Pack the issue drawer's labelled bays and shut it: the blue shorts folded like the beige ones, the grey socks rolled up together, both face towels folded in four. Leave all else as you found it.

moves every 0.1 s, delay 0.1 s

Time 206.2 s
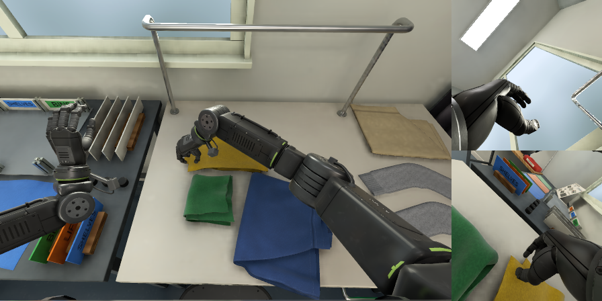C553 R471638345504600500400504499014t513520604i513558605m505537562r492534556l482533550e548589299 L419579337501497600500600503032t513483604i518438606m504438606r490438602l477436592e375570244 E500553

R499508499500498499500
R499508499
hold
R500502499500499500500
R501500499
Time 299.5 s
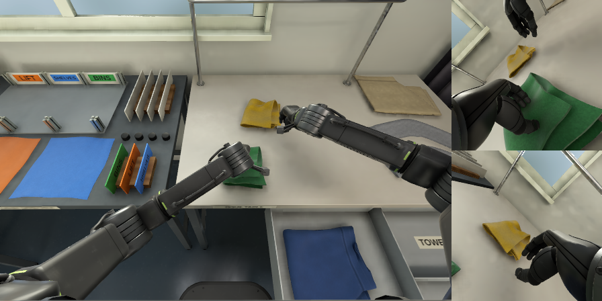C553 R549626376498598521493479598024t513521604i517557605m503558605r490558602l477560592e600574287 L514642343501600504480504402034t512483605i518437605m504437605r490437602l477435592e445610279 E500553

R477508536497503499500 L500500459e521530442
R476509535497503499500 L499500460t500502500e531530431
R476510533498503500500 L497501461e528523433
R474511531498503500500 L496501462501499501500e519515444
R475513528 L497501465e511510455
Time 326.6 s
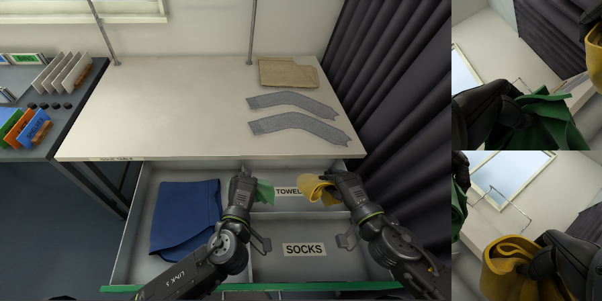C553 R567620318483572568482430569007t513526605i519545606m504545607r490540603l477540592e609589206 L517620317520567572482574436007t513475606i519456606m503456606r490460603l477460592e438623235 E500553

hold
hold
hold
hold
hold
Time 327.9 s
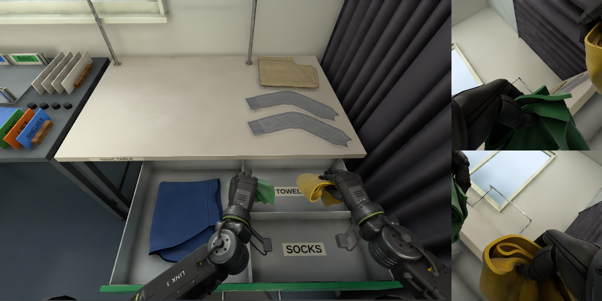C553 R568620319483572568482430569007t513526605i519545606m504545607r490540603l477540592e609589207 L518620318520567572482574436007t513475606i519456606m503456606r490460603l477460592e439623236 E500553

R529516535 L537516533
R525520533500502500500 L534519532498500501500e533495531
R521522531500502500500 L529522531498500500500e523492539
R516526529499502499500 L523526529e514490545
R513530527499503499500 L517530528498500500500e508488547
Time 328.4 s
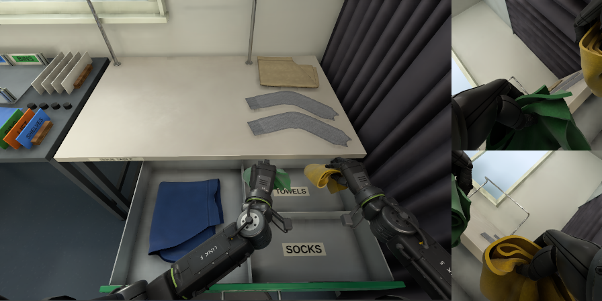C553 R579628332484572568484430570007t513526605i519545606m504545607r490540603l477540592e607596216 L532628331519569570482573434007t513475606i519456606m504456606r490460603l477460592e454622247 E500553

R510536525 L514536526e507486545
R508540524499502499500 L511541525498500501500e509484542
R505542524 L509543525e513482540
R504541526499501500500 L506541526e518479538
R501538529499501500500 L503539530e522477535
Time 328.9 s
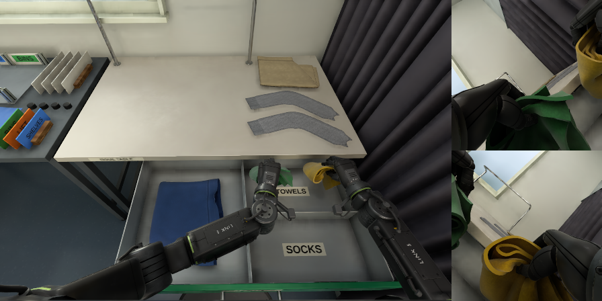C553 R584643343486572568485431571007t513526605i519545606m504545607r490540603l477540592e596609226 L539643342518570569482571432007t513475606i519456606m504457606r490460603l477460592e458616265 E500553

R499534530 L499535532e526475531
R497523523 L497523524e520481521
L497510513
L498502504
hold
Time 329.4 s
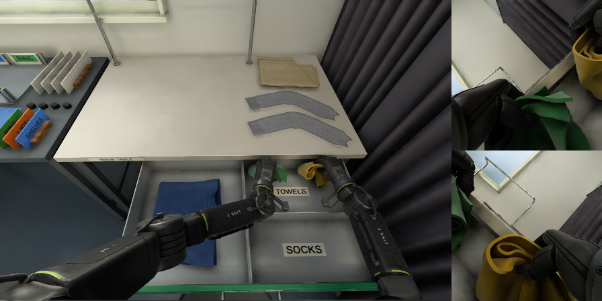C553 R584656353486573567486432572007t513526605i519545606m504545607r490540603l477540592e584616239 L540656352518570569482571432007t513475606i519456606m504457606r490460603l477460592e467608276 E500553

hold
hold
hold
hold
hold
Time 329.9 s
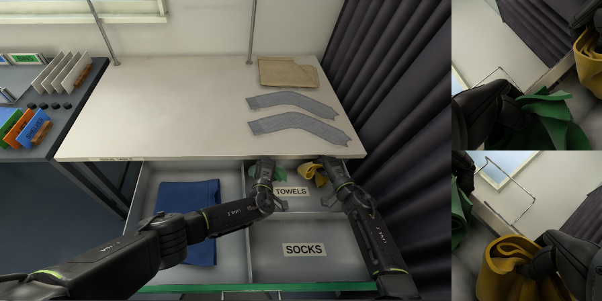C553 R584656354487573567486432572007t513526605i519545606m504545607r490540603l477540592e584616239 L540656353518571568482571432007t513475606i519456606m504457606r490460603l477460592e467608276 E500553

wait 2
R499504493498500500500 L499505493497500500500
R499510486496500499500 L499511486494500501500e497501500
R499515479492500498500 L500516479490500502500
R499518476489500498500 L500518476487500504500
R500519475486500497500 L500519474484500504500m500507497e493504497
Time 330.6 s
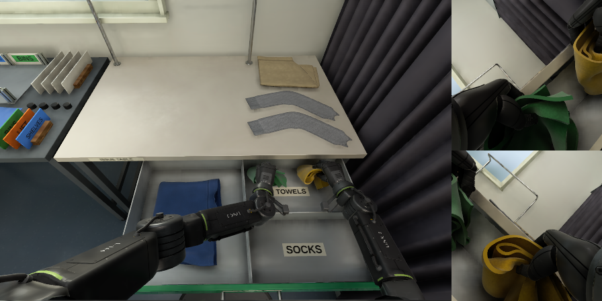C553 R584660349488577563485436576007t513526605i519545606m504545606r490540603l477540592e586616237 L540660348516576563481565427007t513476606i519456606m504457606r490460603l477460592e466609276 E500553

R500519474484500497500 L501519474482501505500e494502500
R499518474483499497500 L501518474482501505500e495502500
R500517473483500497500m500493497 L500517476483501505500m501507497e497502498
R502513479487500497500 L500511482488500503500
R502507486r500498499
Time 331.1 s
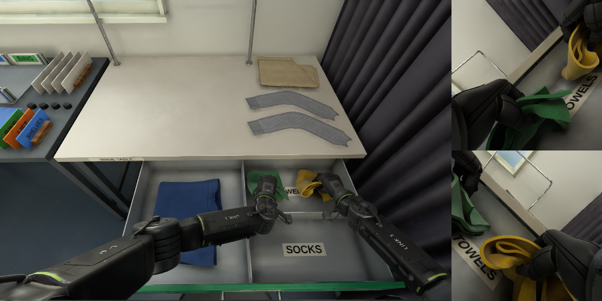C553 R583668339491589544483455588007t513525605i519545606m503544606r490540602l477540592e603604236 L540669338511590543477545414007t513477606i519457606m503458606r490461603l477460592e463610275 E500553

hold
Rt501521493i498489496 L499500498498500500500
hold
Rm501493497 L499499499
Rt501522493i498489496
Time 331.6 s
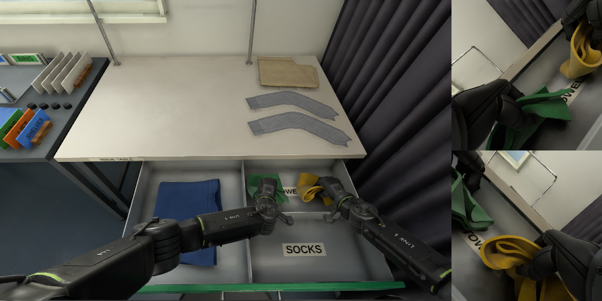C553 R584669336492591540482459589007t513525605i519544606m503544606r490539602l477540592e608599238 L540670336510592539477540412007t513477606i519457606m503458606r490461603l477460592e463610274 E500553

Rm500492497
hold
hold
Rm501492496
R499500499499500500500t501524492i497489495 L500500499499500500500
R498502498496499499500 L501503497496500501500
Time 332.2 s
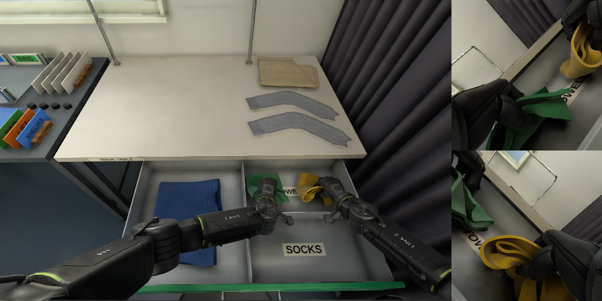C553 R584669336492591540482459590006t513524606i519543606m502543607r490539602l477540592e608599238 L540670336510592539476540412007t513477606i519457606m503458606r490461603l477460592e463610274 E500553

R498505496493498499500 L503507495492500502500
R499507495491497498500t502523493 L505509494490500503500
R501508494490497498500 L505509494490500503500e510494505
R502505495 L503505495493500502500
hold
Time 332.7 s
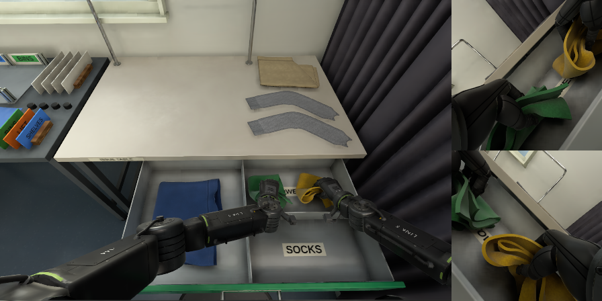C553 R584672335493595530479469593006t513525606i517545606m502543607r490539602l477540592e612593244 L542673334507595529475530408007t513477606i519458606m503458606r490461602l477460592e466609274 E500553

hold
L499499499499500500500
hold
hold
hold
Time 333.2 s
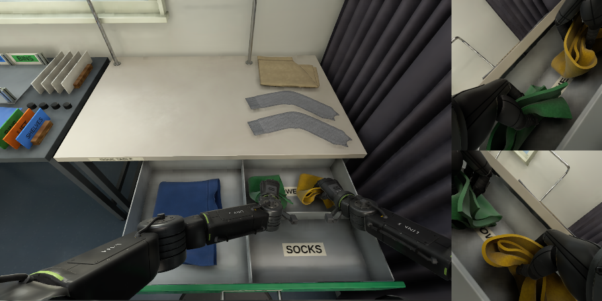C553 R584672334493596528478471593006t513525606i517545606m502543607r490539602l477540592e613591246 L542673334507596527475527407007t513477606i519458606m503458606r490461602l477460592e466609276 E500553

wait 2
R500499499499500499500
Rt501517495i500492498m501497498r500503500l498504501 L499499499499500500500t501481494i498507497m500501498r499497500l498496501
Rt500502498i501507500m501510500r499515502l497513502 L500499499t500495498i499491501m500488501r499486501l497486502
R499498499499500500500t500488499i501520500m500524501r499523501l499526500 Lt500509499i500479501m500478501r498473501l499476501
R499498499498500500500t500484499m501519499r500522500 L500498498498500500500t500514499i499476499m500475500r499473500l501476499
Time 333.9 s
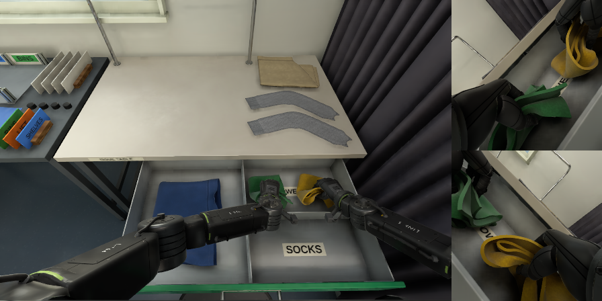C553 R584672334493596528478472593012t513525605i518549607m503549607r489548603l475549594e614590247 L542673333507596526475527407012t513476605i518452606m503451606r489452603l474451594e466609276 E500553

R499498498t500484499i500517498m501511498 L500498498t500515499i499480498m501483498r501484499
R500497498498500499500t500493500m501507498r501508499l501508499 L500497498498500501500t500507499i499491498m500493498l502493499
Rt500498500i500504499r500505499l501505499 Li500498500r501499499l501496499
R500496498498500499500m500503500 L500496498498500501500
R499495497t500501500 L499495497498500500500e498497505
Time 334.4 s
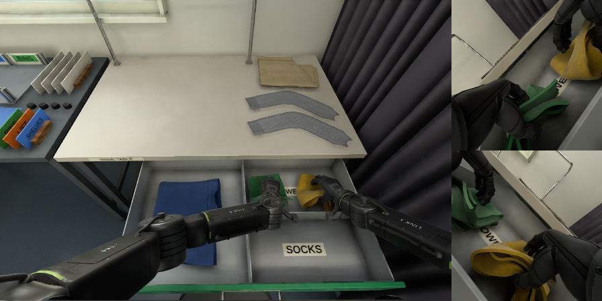C553 R584672334494597525478474594047t513509605i518569605m504569605r489568602l476570592e615587249 L542673333506597523475524406047t513491604i517431605m503431605r489431602l477430592e467608276 E500553

R499494497498500499500 L499494496498500500500e497495508
R500493496 L498493495498500500500e496495509
R500493495498500500500 L499492495
R500492494498500500500 L498491494
R500490493 L498489494499500500500
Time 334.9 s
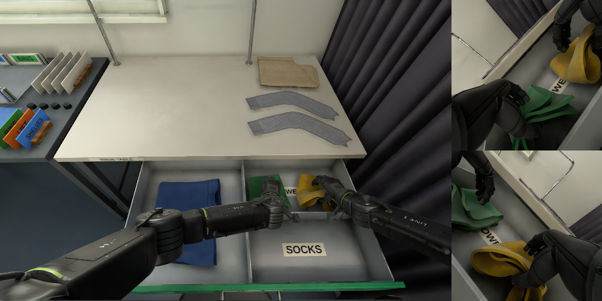C553 R584670332495597523478477595047t513510605i518569605m504569605r489569602l477571592e617584250 L542670331506598521475522406047t513491604i518431606m503431605r489431602l477429592e465607278 E500553

R501488493498500499500 L497488493
R501486492 L498485493
R502483492 L498483492
R501479493 L498479492
R501476493501500500500 L498475492501500500500
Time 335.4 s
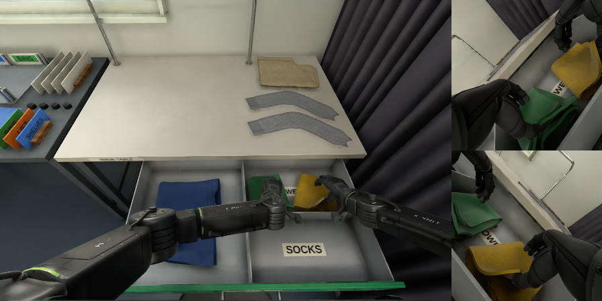C553 R585665330496598521478479595047t513510605i518569605m504569605r489569602l477571592e620578250 L541665329506598520475521405047t513491604i518431606m503431605r489431602l477429592e462608279 E500553

R500469493502500501500 L498468493503500500500
R500463493505500501500 L498462493505500499500e490497507
R500455493507500502500 L497455493507500498500e489498506
R499453493508500502500 L498453493508500498500e491499504
R499464495506500502500 L498464495
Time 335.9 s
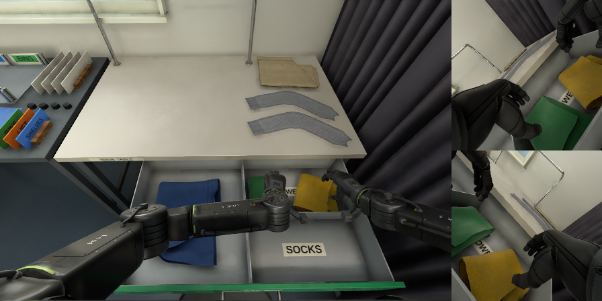C553 R585650327494596526478473594047t513510605i518569605m504569605r489569602l477571592e624569245 L541650326507596526475527407047t513491604i518431606m503431605r489431602l477429592e457607281 E500553

R498499499500500501500 L501504499499500500500e502500500
hold
R498499499500500500500 L500516501
hold
hold
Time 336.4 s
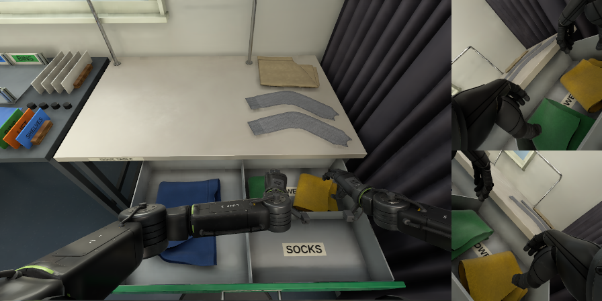C553 R585650327494596526478473594047t513510605i518569605m504569605r489569602l477571592e625567245 L541649326507596526475527407047t513491604i518431606m503431605r489431602l477429592e456607281 E500553

B500501500
R499499499 B500509500
B500522500
B499534500
B499536500
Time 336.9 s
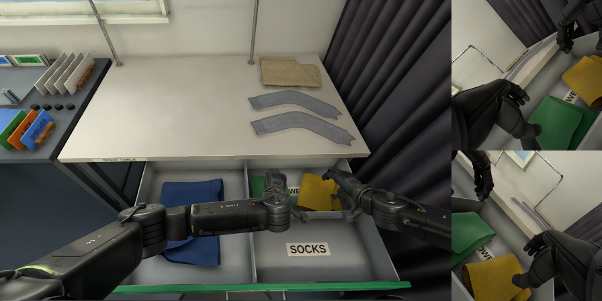C553 R584650327493596526478473594047t513510605i518569605m504569605r489569602l477571592e624567245 L539649326507596526475527407047t513491604i518431606m503431605r489431602l477429592e456607281 E500553

B499527500
hold
hold
hold
hold
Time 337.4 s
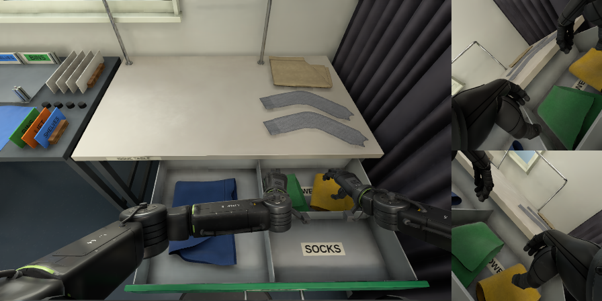C553 R585650327494596526478473594047t513510605i518569605m504569605r489569602l477571592e625567245 L541649326507596526475527407047t513491604i518431606m503431605r489431602l477429592e456607281 E500553

hold
hold
hold
hold
hold
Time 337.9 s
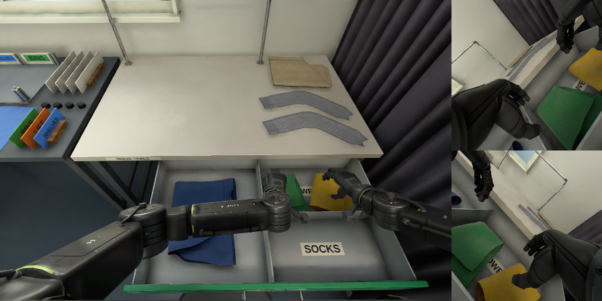C553 R585650327494596526478473594047t513510605i518569605m504569605r489569602l477571592e625567245 L541649326507596526475527407047t513491604i518431606m503431605r489431602l477429592e457607281 E500553

hold
hold
R508504506500504500500t500504500i500496500m500496500r500496500l500495500 L493491496502500499500t500497500r500501500l500501500
R517509513500508500500t500510500i500490500m500490500r500490500l500490500 L487483494504500499500t500498501i500501500m500501501
R523512518499511500500t500503500i500498501m500499500r500494500l500495500 L480477492506500499500
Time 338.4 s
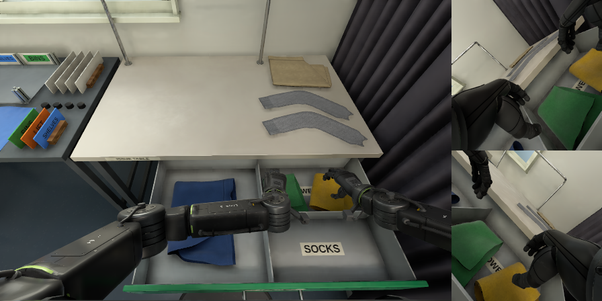C553 R586651328494596526480473594042t513512605i518567605m504566605r489567602l477568592e625567245 L540648326508596527475528407046t513489604i518431606m503431605r489432602l477430592e456607281 E500553

R524513518499512499500t500508499i499496500m500498500r500495500l500496500 L474475493506500499500m500501500e474505496
R521514517498511499500t500503500i500497500m500496500r500497500l500497500 L471475493506500498500e472510487
R519515515498510499500t500504500i500494500r500496500 L468476493506500498500e471514479
R516516513498510499500t500499500i500499500m500499500 L464477493505499499500t500500499e470516473
R514517512498509499500t500507498i500496499m500499499 L461478493505499499500e470516469
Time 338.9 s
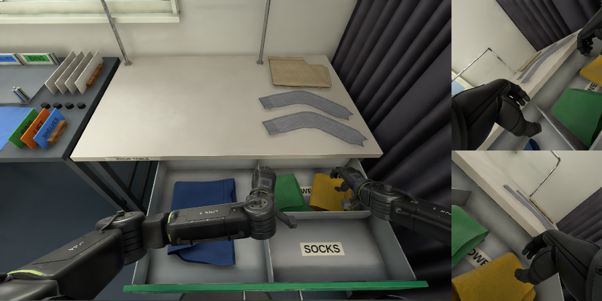C553 R596657335498597524495476597027t513520605i518559606m504559606r489559602l477561592e623573248 L530638323510593534476536410044t513489605i518432606m503432605r489432602l477430592e445610278 E500553

R512517511498508499500t500501500i500498500m500498500 L456479494505499500500e467515466
R511517510497508500500t500504500i500497500m500498500 L451479495504500500500e465513463
R510517509497507500500t501508498i500495499m500497499 L446480496504500500500e462511458
R508518508496507500500t500499500i500501500m500499500 L441480496504500499500e461507455
R506519507496506500500 L436481497504499500500e453498462
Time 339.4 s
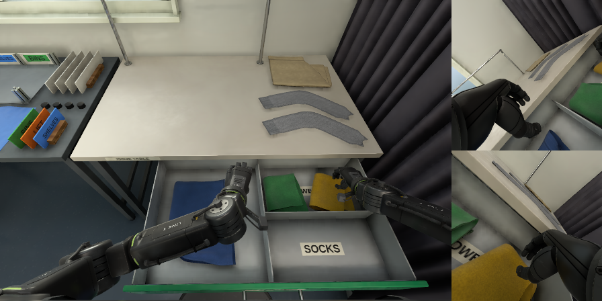C553 R601665340501598520506480598017t513527603i518554605m504557605r489558602l477560592e619578253 L511629321511591539476541412044t513489604i518432606m503432605r489432602l477430592e431616264 E500553

R505519505496505500500 L436482497503499500500e448489473
R503513503497503500500i500501500 L453487498
hold
R501501500499501499500
hold
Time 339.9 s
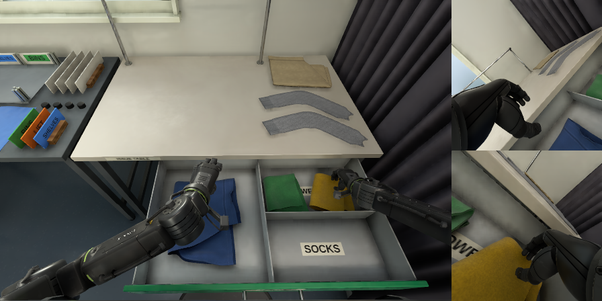C553 R603671342502599516511484598023t513522604i518558605m504557605r489558602l477560592e616582257 L492623321512590542477543413044t513489604i518432606m503432605r489432602l477430592e414614253 E500553

L499499499501500500500
hold
hold
hold
R499506499 L499500499
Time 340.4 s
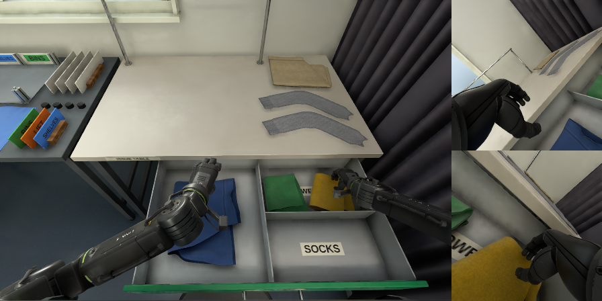C553 R603671342502599515512485598023t513522604i518558605m504557605r489558602l477560592e616582258 L492623321512590543477544413044t513489604i518432606m503432605r489432602l477430592e413614253 E500553

R499513499498500500500
R499518499
R499518500497500500500
R499513500
hold
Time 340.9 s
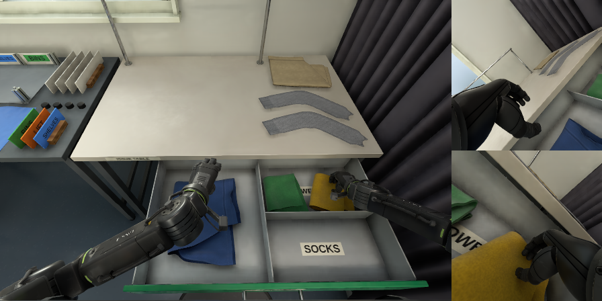C553 R603677342502599513512487598023t513522604i518558605m504557605r489558602l477560592e614585259 L492623321511590543477544413044t513489604i518432606m503432605r489432602l477430592e413614253 E500553

R499502499
Rm500501500
Rt500499501
hold
R499500500500498500500
R497500503500494500500m499501500
R496500505500490500500t500498500
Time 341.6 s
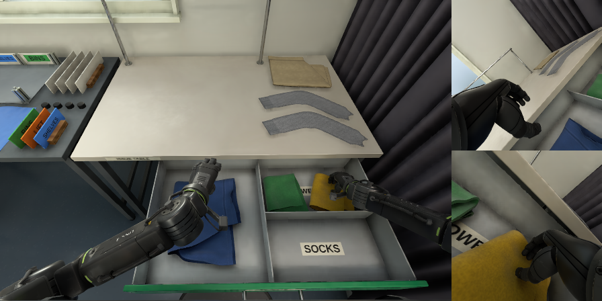C553 R603678342502599512511488599023t512522605i518558605m504557605r489558602l477560592e613586260 L492623321512590543477544413044t513489604i518432606m503432605r489432602l477430592e413614253 E500553

R494500507500488500500
R494500508500487500500
R494500508500487500500t501499500
R494500508500487500500
R494500508501487500500m501501501
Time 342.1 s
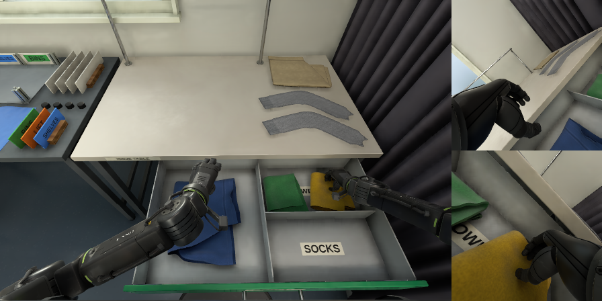C553 R601678345500599512494488599024t512521604i518557605m503557605r489558602l477560592e612585264 L492623321512590543477544413044t513489604i518432606m503432605r489432602l477430592e413614253 E500553

R495499506501489500500i500500501
hold
R498499502500497500500
R499500500t501500500i500501500
hold
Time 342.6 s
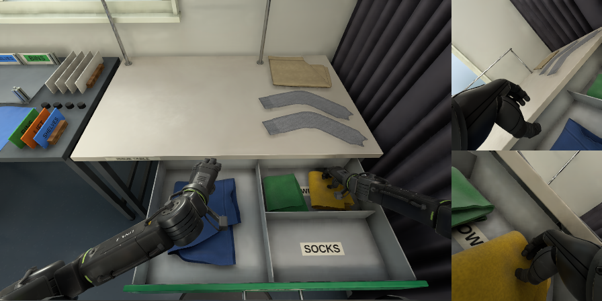C553 R600677347498599512483488598025t513520604i518557606m504558606r489558602l477560592e610584268 L492623321512590543477544413044t513489604i518432606m503432605r489432602l477430592e413614253 E500553

hold
R499489497501500500500
R497477494502500501500t500500501
R495467490503500501500
R492462486504500501500t500501500m500499499
R488461480504500501500
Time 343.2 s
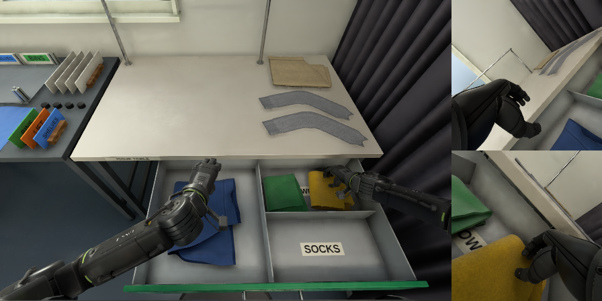C553 R599672346498599514483486598025t513520605i518558606m504558606r489558602l477560592e614580265 L492623321512590543477544413044t513489604i518432606m503432605r489432602l477430592e413613253 E500553

R483462475504500501500
R480464471504500501500
R477468469504499501500e515480473
R476475467
R476481467
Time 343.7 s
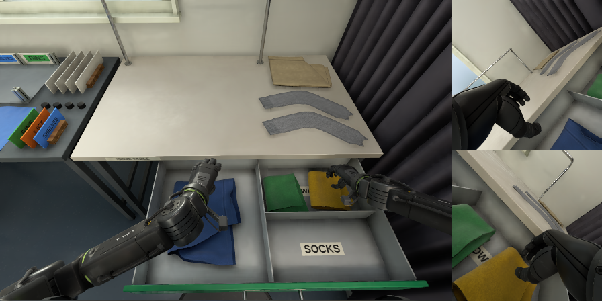C553 R593657336497598519483481597024t513521605i518558606m504557605r489558602l477560592e622571253 L492623321512590543477544413044t513489604i518432606m503432605r489432602l477430592e413614253 E500553

R475487466
R474489466
R472492464
R471493463
R469495462
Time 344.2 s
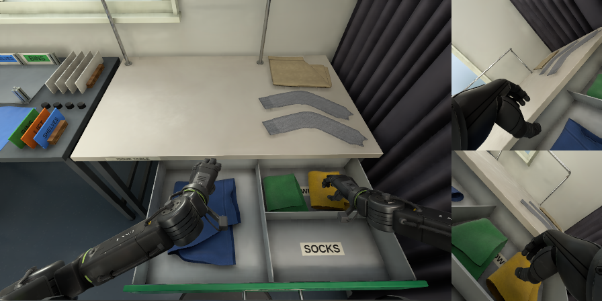C553 R582651323497598521483479596024t513521605i518558606m504557605r489558602l477560592e625566246 L492623321512590543477544413044t513489604i518432606m503432605r489432602l477430592e413614253 E500553

R470496463
R478497473
R488498485
R495499494500500500500
hold
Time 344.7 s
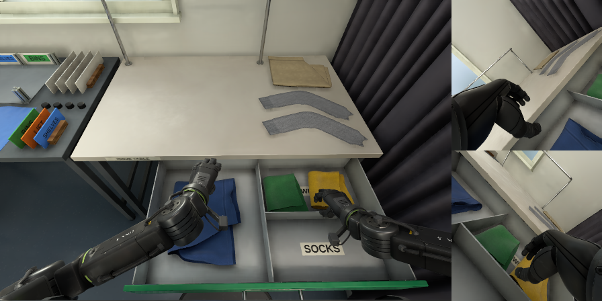C553 R572649310497598521483479596024t513521605i518558606m504557605r489558602l477560592e626566243 L492623321512590543477544413044t513489604i518432606m503432605r489432602l477430592e413614253 E500553

hold
hold
R496507488501503500500
R494515478503505500500
R493522476503506501500
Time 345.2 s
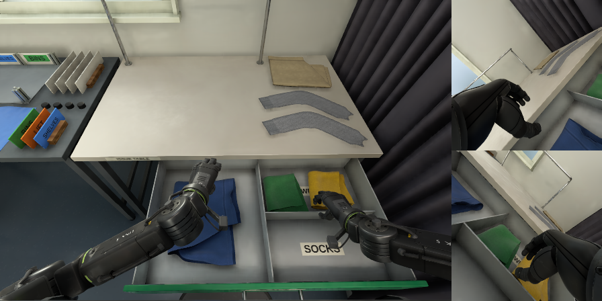C553 R572651308497598521484479596024t513521605i518558606m504557605r489558602l477560592e626566243 L492623321512590543477544413044t513489604i518432606m503432605r489432602l477430592e413614253 E500553

R494526481503506501500
R496530489503505500500
R498532494502504500500e490526503
R498535498
R498535500501502500500
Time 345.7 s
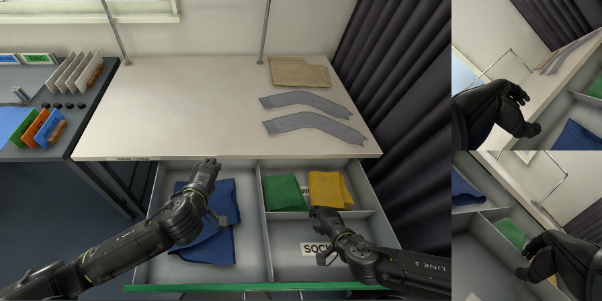C553 R570663303498597525492475596024t513521605i518558606m504557605r489558602l477560592e623575242 L492623321511590543477544413044t513489604i518432606m503432605r489432602l477430592e413613253 E500553

R498526500
hold
hold
R499500499
hold
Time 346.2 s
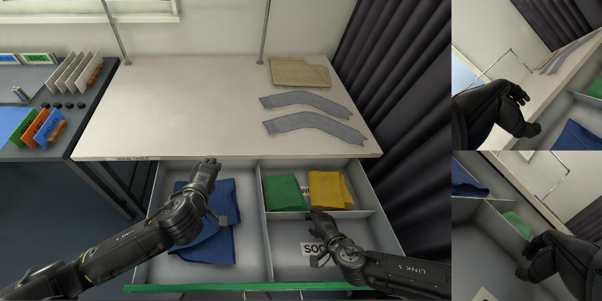C553 R570671303498597526493474596024t513521605i518558606m504557605r489558602l477560592e620582243 L492623321512590543477544413044t513489604i518432606m503432605r489432602l477430592e413613253 E500553

hold
R499500503
R499500507
R499501512
R499500515
R499501518m499505502r500501500
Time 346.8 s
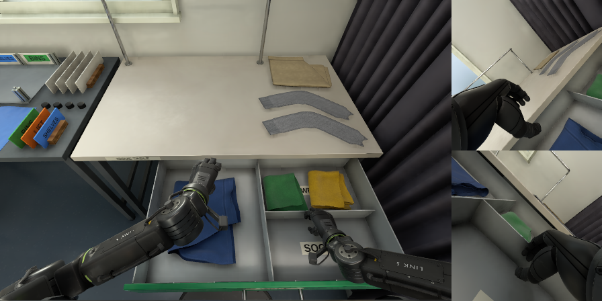C553 R570671306498597526493474596022t513521605i518558606m504554604r489557602l477560592e619583244 L492623321512590543477544413044t513489604i518432606m503432605r489432602l477430592e413614254 E500553

R500501521
R500500525m499506502
R499500528m500506502
R499500531m500506502
R499499533m500507502
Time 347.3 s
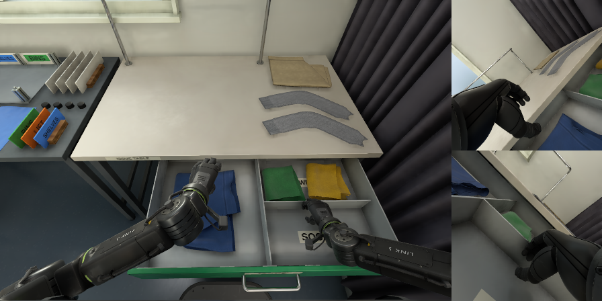C553 R569671315498597526493474596023t513522605i518558606m503556605r489558602l477560592e618585247 L492623321512590543477544413044t513489604i518432606m503432605r489432602l477430592e413614254 E500553

R499499536m500506501e492505519
R499499536m500506501e491505521
R498499537
R498499536
R498499534m500506500
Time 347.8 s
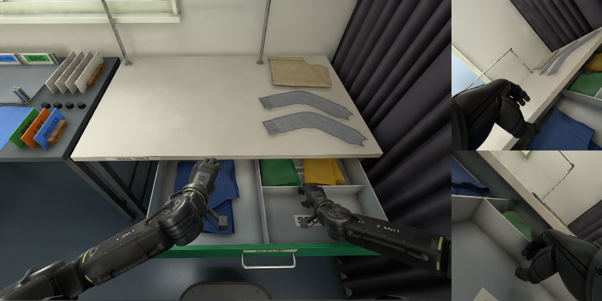C553 R569671329498597526493474596024t513522605i518558606m503557606r489558602l477560592e614587254 L492623321511590543477544413044t513489604i518432606m503432605r489432602l477430592e413614253 E500553

R499498532
R499498529
R499498526
R498498522
R499499519
